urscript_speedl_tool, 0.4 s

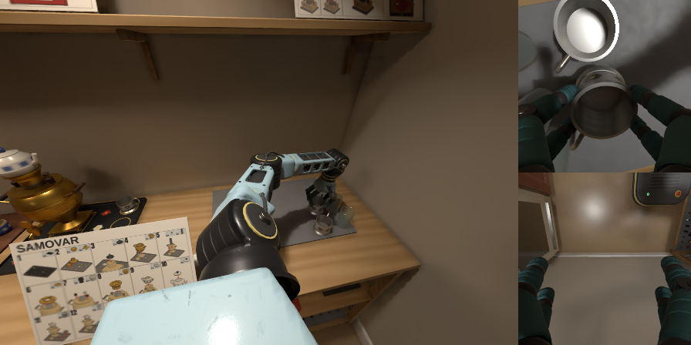R 371 250 -498, 0 100 0, -21 0 98, 112, tips 19 -66 131, 19 66 131, -19 66 131, -19 -66 131. L 259 559 548, -12 99 0, -99 -12 -2, 50, tips 19 32 130, 19 -34 131, -19 -34 131, -19 33 131. Base. Head 78 36. Camera 1458, 0 59 81, 100 0 0

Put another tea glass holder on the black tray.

speedl(in_tool([0.000, 0.000, 0.000, 0.00, 0.00, 0.00]), a=5) # right
rq_move(0) # right
set_thumb([0.000, 0.000, 0.000]) # right
set_index([0.000, 0.000, 0.000]) # right
set_middle([0.000, 0.000, 0.000]) # right
set_ring([0.000, 0.000, 0.000]) # right
speedl(in_tool([-0.020, 0.180, 0.007, 0.00, -0.05, 0.34]), a=5) # left
rq_move(175) # left
set_thumb([0.000, 0.000, 0.000]) # left
set_index([0.000, 0.000, 0.000]) # left
set_middle([0.000, 0.000, 0.000]) # left
set_ring([0.000, 0.000, 0.000]) # left
set_base([0.000, 0.000, 0.000])
set_head([0.00, 0.00])
